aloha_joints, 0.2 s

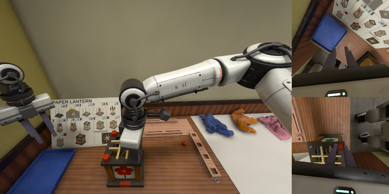R joints 113 23 -106 110 -72 77 16, 382 -53 996, 0 0 -100, -91 41 0, 24. L joints 106 42 -100 78 -79 93 -112, 540 280 1026, -1 0 -100, 55 -84 0, 32. Torso joints 380. Base. Camera 157 -24 1375, 83 -23 -50, -27 -96 0
[1.842, 0.737, -1.747, 1.358, -1.373, 1.625, -1.951, 0.25, 1.972, 0.397, -1.847, 1.914, -1.254, 1.343, 0.280, 0.19, 0.380, 0.000, 0.000, 0.000]

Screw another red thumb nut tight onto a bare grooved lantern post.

[1.842, 0.735, -1.747, 1.355, -1.373, 1.626, -1.951, 0.25, 2.023, 0.385, -1.905, 1.916, -1.219, 1.294, 0.741, 0.17, 0.380, 0.000, 0.000, 0.000]
